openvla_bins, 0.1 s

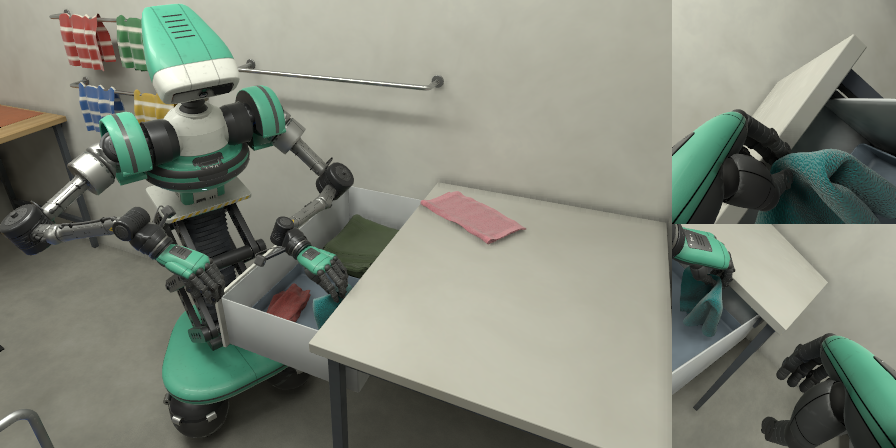R -291 156 1142, 20 87 45, 95 -5 -32, 43, tips 15 18 125, 21 76 126, 4 75 125, -13 76 122, -27 78 109. L -5 182 1290, 51 84 19, -48 9 87, 3, tips 12 -45 121, 22 -61 127, 3 -64 128, -12 -53 122, -28 -54 109. Base. Camera 976, -4 -87 -50

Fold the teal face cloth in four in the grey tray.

128 128 128 128 128 128 114 128 128 128 128 128 128 128 128 128 128 128 128 128 128 128 127 128 128 129 127 130 0 128 128 128 128 128 128 128 128 128 128 128 128 128 128 128 128 128 128
